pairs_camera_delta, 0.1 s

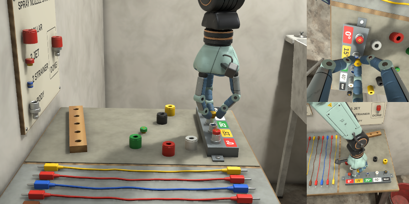R 130 20 856, -2 95 32, -94 -13 32, 13, tips 0 -14 146, 12 7 146, -12 7 147. Camera 373, 2 -94 -33

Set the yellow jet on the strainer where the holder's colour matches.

position x=+3 y=-2 z=+3 rotation rx=+0.3 ry=+0.1 rz=-0.3 grip=-12 thumb thumb_x=+0 thumb_y=+6 thumb_z=-3 index index_x=-8 index_y=-4 index_z=-4 middle middle_x=+9 middle_y=-4 middle_z=-5
